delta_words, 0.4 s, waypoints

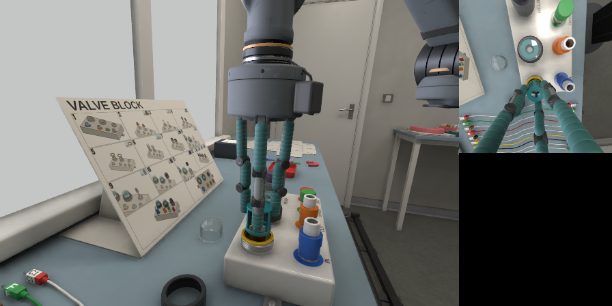R 50 156 314, 1 100 0, 95 -1 31, 36. Camera 269, 1 22 97, 100 -3 0

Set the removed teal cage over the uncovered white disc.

R down 22 tipaway 0 close 6
